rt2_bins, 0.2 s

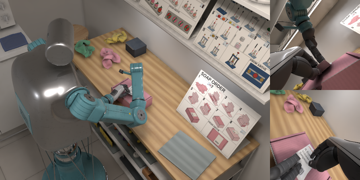R 495 -27 913, -22 -4 -97, 84 51 -21, 6, tips 15 36 124, 21 58 125, 4 57 125. L 446 -19 895, 77 14 -62, -59 -21 -78, 0, tips 17 -40 125, 21 -50 125, 4 -50 125. Base. Camera -255 -1020 2170, 42 56 -72, 81 -58 2

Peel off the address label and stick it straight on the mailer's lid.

0 128 131 112 128 127 129 238 128 128 128 128 128 128 128 128 128 127 128 126 128 128 128 255 128 128 128 128 127 129 128 127 128 128 128 128
